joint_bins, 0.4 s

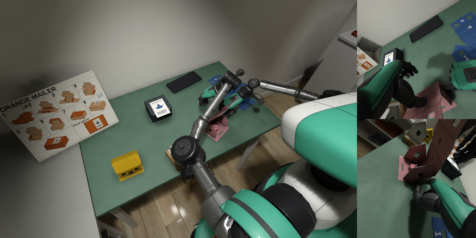R joints 58 56 -62 86 106 -59 -65, 514 -216 5, 2 6 -100, 21 98 6, 0, tips 33 78 95, 29 111 120, 5 40 64, -10 38 59, -22 37 55. L joints 81 -1 -69 75 41 -100 77, 536 -103 145, -18 -4 -98, -96 -22 19, 69, tips 15 -5 124, 21 -89 126, 4 -90 125, -12 -90 122, -27 -91 108. Torso joints 224. Base. Camera 108 366 861, 51 -32 -80, -55 -84 -2

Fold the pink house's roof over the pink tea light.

128 128 128 128 128 128 128 0 128 128 128 127 128 129 128 128 128 128 128 128 128 128 128 110 126 130 124 136 130 128 186 128 128 128 128 128 128 128 128 128 128 128 128 128 128 128 128 128 128 128
